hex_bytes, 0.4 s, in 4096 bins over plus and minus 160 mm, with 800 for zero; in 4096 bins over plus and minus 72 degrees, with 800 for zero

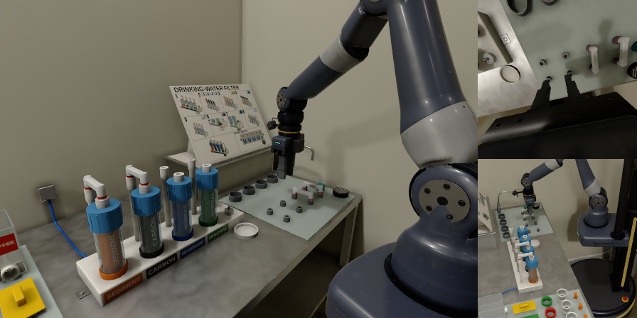R 149 287 752, -1 100 0, 67 1 74, 32. Base. Camera 418, 0 31 95, 100 -1 0

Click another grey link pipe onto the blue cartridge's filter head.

79AC4CA08800800800B69800800800
